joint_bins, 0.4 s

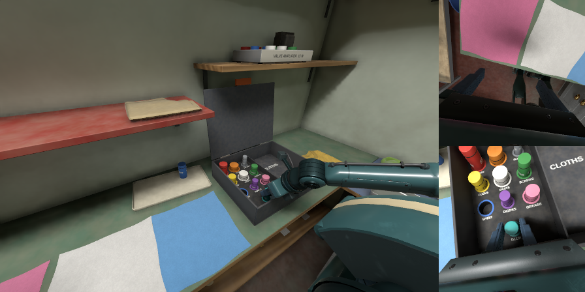R joints 77 107 -99 133 53 -44 -135, 358 -426 64, 57 -4 -82, -7 -100 0, 32. L joints 110 70 -91 129 -73 100 -120, 330 269 210, 0 0 -100, 0 -100 0, 110. Torso joints 366. Base. Head -33 30. Camera 105 -49 497, 73 -47 -50, -55 -84 0

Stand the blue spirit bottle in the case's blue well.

128 130 131 129 131 126 126 92 128 128 128 128 128 128 128 255 128 128 128 128 128 128
